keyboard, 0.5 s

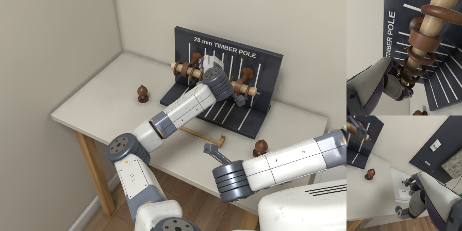R 235 683 451, 28 94 20, 77 -34 54, 43, tips 15 7 119, 15 86 120, 6 44 74, -10 40 66, -21 39 59. L 94 686 876, -42 72 55, -47 34 -82, 35, tips 15 -12 124, 15 -81 125, 6 -43 71, -10 -40 64, -21 -40 57. Base. Camera 866, -1 71 70, 100 2 0

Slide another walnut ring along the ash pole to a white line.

L> z7 thumb -1 6 0 index 0 -6 0
